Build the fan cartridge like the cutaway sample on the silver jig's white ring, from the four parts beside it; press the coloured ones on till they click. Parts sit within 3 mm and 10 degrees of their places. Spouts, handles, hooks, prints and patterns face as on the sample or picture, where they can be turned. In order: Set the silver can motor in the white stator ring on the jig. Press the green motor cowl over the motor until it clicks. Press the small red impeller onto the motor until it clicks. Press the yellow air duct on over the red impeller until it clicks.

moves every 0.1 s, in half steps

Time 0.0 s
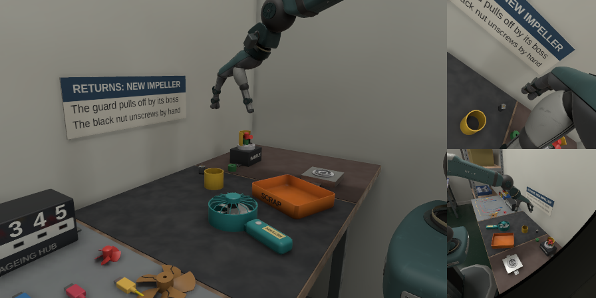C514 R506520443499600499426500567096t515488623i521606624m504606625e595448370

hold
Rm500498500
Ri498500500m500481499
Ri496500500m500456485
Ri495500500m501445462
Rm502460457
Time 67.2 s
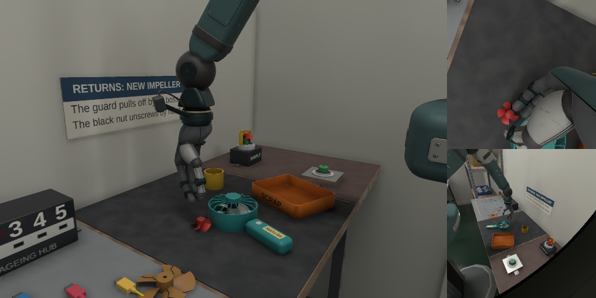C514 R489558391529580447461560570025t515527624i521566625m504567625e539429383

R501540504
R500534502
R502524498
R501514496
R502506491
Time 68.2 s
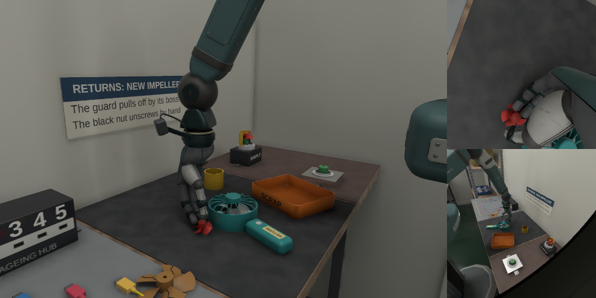C514 R490566387529580447461560570025t515527624i521566625m504567625e536433382

R502498481
R501498485
R499496496
R498492502
R498486502501494506500
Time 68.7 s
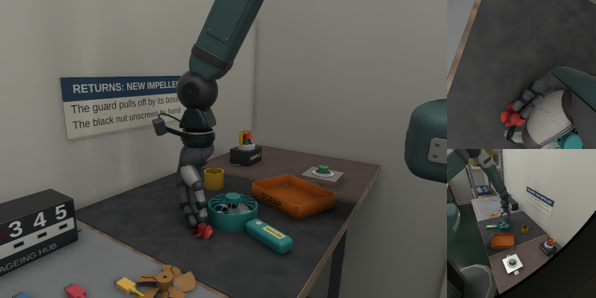C514 R490565384529580447461560570025t515527624i521566625m504567625e536432381

R500480500504486511500
R502484498505478515500
R502490498508472519500
R502494498508470521500
R502494498510470520500
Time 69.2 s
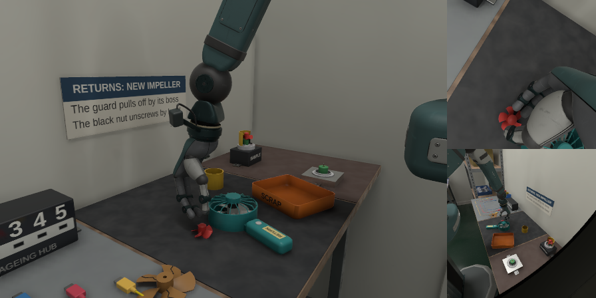C514 R490562384527587458439549562025t515527624i521566625m504567625e540427379

R502494498512470520500
R502494498513472522500
R501494496514472522500
R503492495514472520500
R503494495516472519500
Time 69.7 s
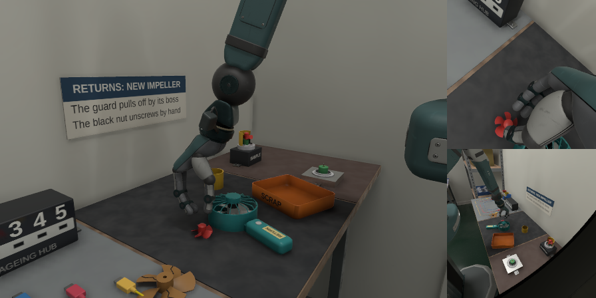C514 R490561384518595475416528547025t515527624i521566625m504567625e543423378

R503496493516472519500
R503496493518472519500
R503494495518474519500
R503496495515478515500
R503498495515482513500
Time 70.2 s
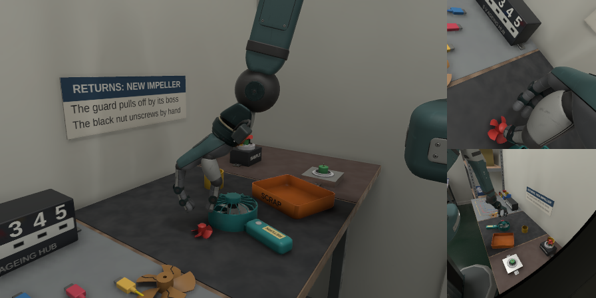C514 R490559384505600494404506527025t515527624i521566625m504567625e544422376

R503498495510486510500
R503498495507492505500
R502498498502496502500
hold
R500500500
hold
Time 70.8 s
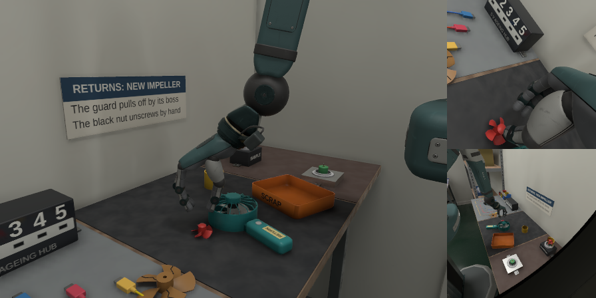C514 R490559383500600500402500520025t515527624i521566625m504567625e544422375

R502502500
R502514500
R504526501
R504532501
R502534502
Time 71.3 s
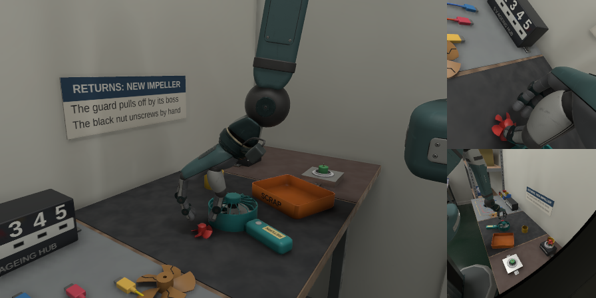C514 R491565383500600500402500521025t515527624i521566625m504567625e541426376

R500530500
R502524500
R500514500
R500506500
hold
hold
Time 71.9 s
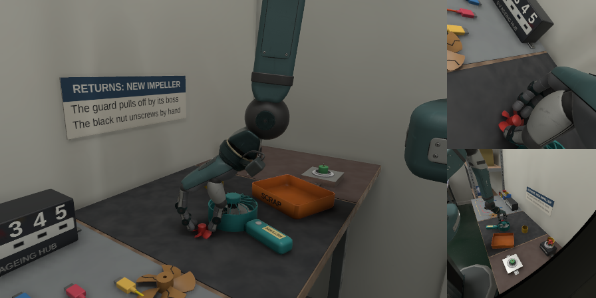C514 R491569383500600500402500521025t515527624i521566625m504567625e537430377

hold
Ri500501500
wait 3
Rt500504500i500495500m500495500
hold
Rt500504500i500495500m500495500
Rt500501500i500499500m500499500
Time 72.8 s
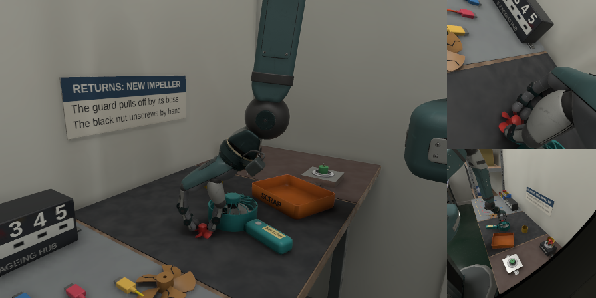C514 R491569383500600500402500521020t515528625i521564626m504563626e537430377

Rt500505499i500497499m500499499
Rt501509498i499494498m500498499
R498494502
R495476503
R493452507500502500500t501507498i500495499m500497499
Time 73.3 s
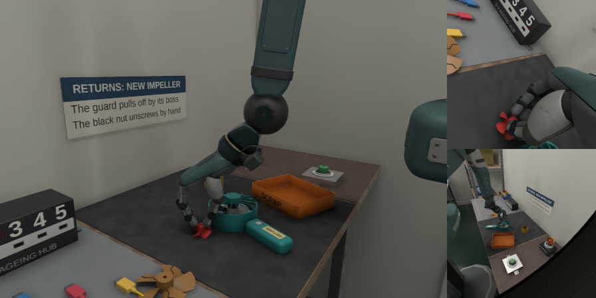C514 R490566383500600500402500521009t516536623i520558624m504561625e538428377

R496428519500506500500
R507424537500510500500t499499502i501499502m500496501
R528442562500516500500t499498502i500499501
R546466577500522500500t499500502i500497501m500496501
R557486582500524500500t500504500i500495500m500494500
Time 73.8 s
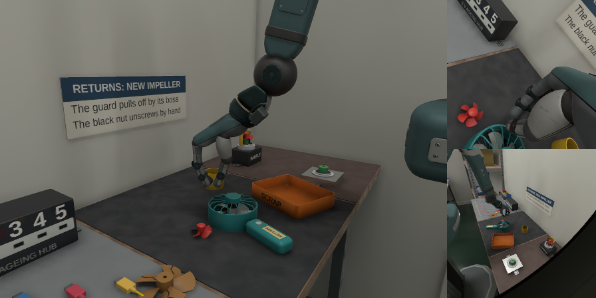C514 R497551397500600500406500534004t515536625i521555626m504556626e552416380

R545496562500518500500t500505500i500495500m500494500
R522500530t500505500
Rt500502500
Rt500505499i500495499m501498499
R500500500500500500500t501509497i500493497m501497498
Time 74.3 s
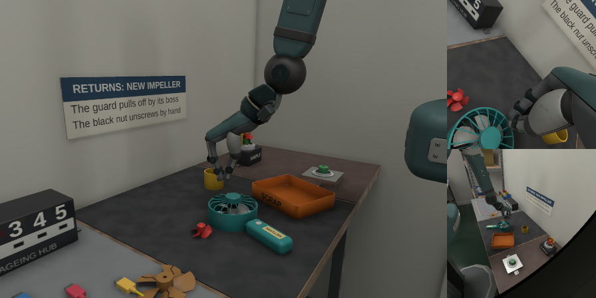C514 R501551403500600500408500540000t515541625i521551626m504550625e555415384

Rt501507498i499494498
Rt500503499i499497499m500499500
Rt500503499
R496502493502494500500t500501499i500498499m500502500
R490506480506484499500t500495500i501508501m500508500
R484508469510476498500t500489500i500512500m500513501
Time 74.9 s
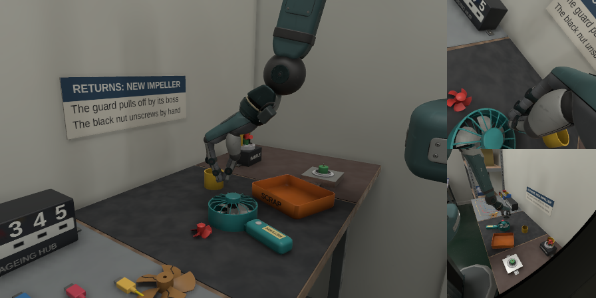C514 R500552401501600502406500535000t515540624i521552626m505552625e554415383

R483508465514472499500t500488500i500513499m500513500
R483508465516468499500i500508499
R485510464516468497500
R482512463516468497500
R482512463516468499500
